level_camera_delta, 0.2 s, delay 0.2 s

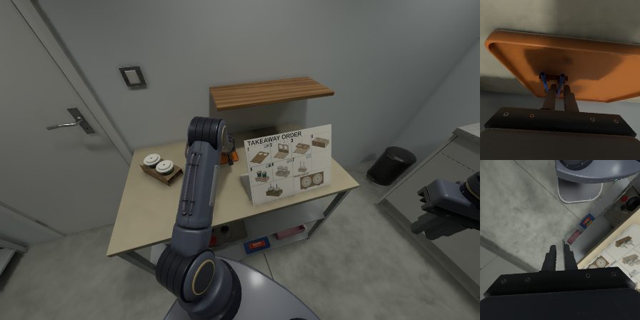R 393 346 136, 0 100 0, -87 0 49, 14. L -104 636 733, -21 71 67, -96 0 -29, 14. Base. Camera 664, 0 70 71, 100 0 0

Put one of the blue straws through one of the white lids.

R500500500 L498505504500500500500 B500500500
